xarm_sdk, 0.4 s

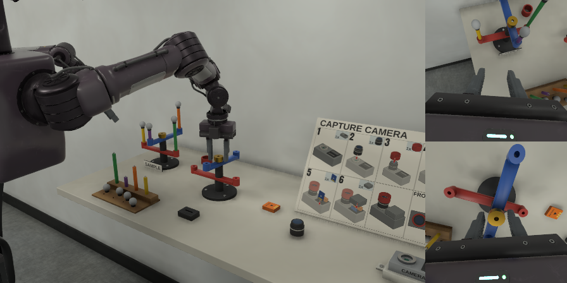R 610 -217 982, -1 0 -100, 35 -94 0, 42. L 544 222 1069, 50 -18 -85, -35 -94 0, 42. Base. Camera -416 -997 1483, 74 58 -33, 61 -79 -3
right.set_servo_cartesian([610.3, -216.8, 982.1, 180.0, 0.4, 20.6])
right.set_gripper_position(327)
left.set_servo_cartesian([543.7, 221.8, 1069.3, 179.9, -32.0, -20.2])
left.set_gripper_position(323)
base.move(0.0, 0.0, 0.0)

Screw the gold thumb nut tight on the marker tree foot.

right.set_servo_cartesian([610.0, -217.8, 981.8, 179.9, 0.2, 71.4])
left.set_servo_cartesian([543.8, 221.6, 1069.7, 179.9, -32.0, -20.2])
base.move(0.0, 0.1, 0.0)
